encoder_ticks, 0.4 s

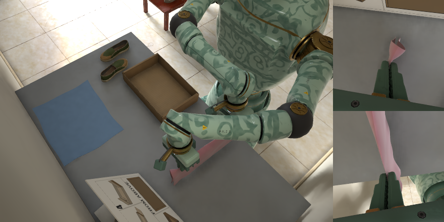R joints 107 -21 -86 67 -118 101 -124, 423 223 141, -2 18 -98, 1 -98 -18, 2. L joints 113 26 -99 65 131 -116 78, 641 228 140, 0 17 -99, 1 -99 -17, 2. Torso joints 211. Base. Camera 862 419 926, -33 -41 -85, -80 60 2
3269,1806,1072,2807,703,3193,641,2,3334,2339,917,2790,3538,725,2939,2,211,0,0,2048

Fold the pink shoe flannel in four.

3233,1857,1073,2889,675,3161,685,4,3322,2310,903,2785,3520,730,2960,4,210,0,0,2048
